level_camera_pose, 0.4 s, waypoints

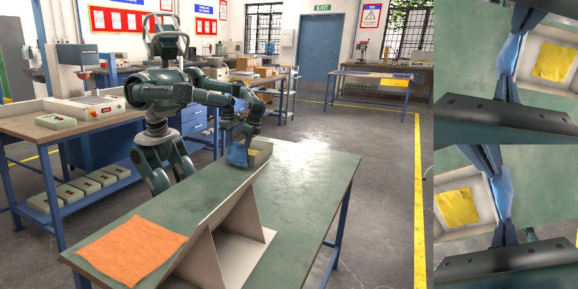R 72 496 1437, 7 100 -5, -54 0 -84, 4. L 154 496 1381, -17 98 10, 55 1 84, 3. Base. Camera 621, 0 33 94, 100 -1 0
R518624609507600495446500416004 L538624595483598510555501584003 B500500500

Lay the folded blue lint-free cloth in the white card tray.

B500546500
